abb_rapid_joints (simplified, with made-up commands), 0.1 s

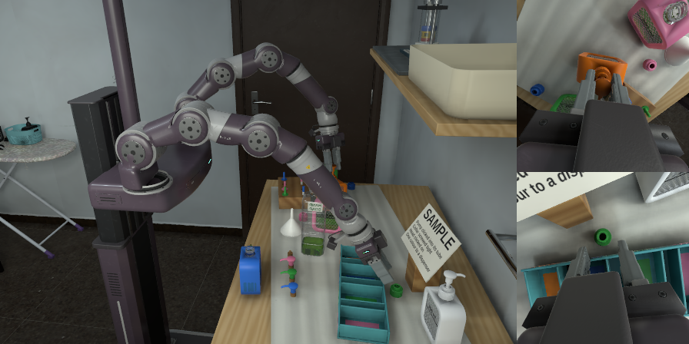R joints -2 68 20 52 -16 8 19, 690 -180 79, 55 -2 -84, -4 -100 0, 44. L joints 17 45 16 76 23 39 -91, 552 280 182, 16 -21 -96, -83 -56 -1, 24. Torso joints 846. Base. Camera 518 -1069 742, -16 90 -40, 99 17 -3
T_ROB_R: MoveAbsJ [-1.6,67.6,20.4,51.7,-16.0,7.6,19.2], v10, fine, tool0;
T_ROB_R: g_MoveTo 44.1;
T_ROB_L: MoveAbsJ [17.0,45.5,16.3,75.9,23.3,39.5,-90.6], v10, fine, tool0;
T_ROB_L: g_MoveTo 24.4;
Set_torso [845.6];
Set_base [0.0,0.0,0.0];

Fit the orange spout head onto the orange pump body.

T_ROB_R: MoveAbsJ [-1.7,68.1,19.9,51.4,-15.6,8.0,18.9], v20, fine, tool0;
T_ROB_L: MoveAbsJ [16.9,47.2,16.7,75.1,23.6,38.6,-91.0], v100, fine, tool0;
T_ROB_L: g_MoveTo 0.0;
